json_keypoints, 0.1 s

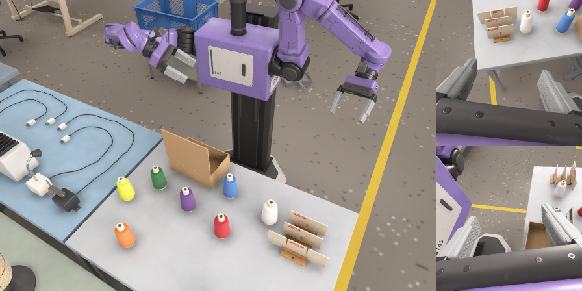R 378 -35 392, -21 83 -52, 96 26 3, 94. L 250 490 283, 76 -11 -64, -30 -93 -19, 94. Base. Camera 1154 535 1007, -59 -36 -72, -47 88 -5
{"right": {"points": [403.6, -134.0, 454.4, 323.3, -49.6, 390.5, 433.2, -19.6, 393.7]}, "left": {"points": [159.0, 503.7, 360.5, 232.5, 436.9, 272.3, 267.2, 543.2, 294.4]}, "base": [0.0, 0.0, 0.000]}

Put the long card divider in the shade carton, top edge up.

{"right": {"points": [403.7, -133.9, 454.4, 323.4, -49.4, 390.5, 433.3, -19.4, 393.7]}, "left": {"points": [171.5, 511.0, 359.2, 242.9, 446.9, 267.3, 276.6, 553.4, 289.9]}, "base": [-0.1, 0.0, 0.000]}
